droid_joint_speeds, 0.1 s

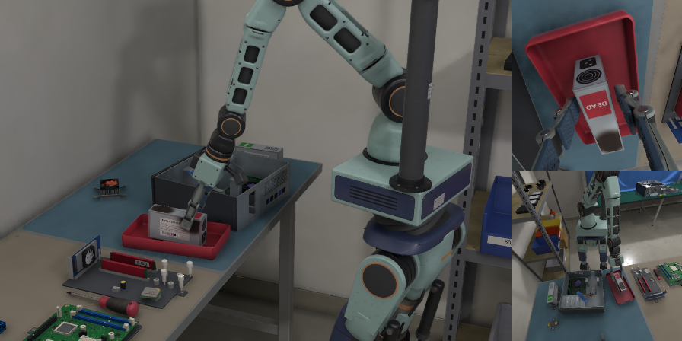R joints -42 40 -9 125 -2 -6 16, 443 254 80, 35 14 -93, -37 93 0, 53. Torso joints 435. Base. Camera -775 1574 945, 56 -73 -38, -79 -61 0

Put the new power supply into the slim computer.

[0.00, 0.00, 0.00, 0.00, 0.00, 0.00, 0.00, 0.57, 0.000, 0.000, 0.000, 0.00]
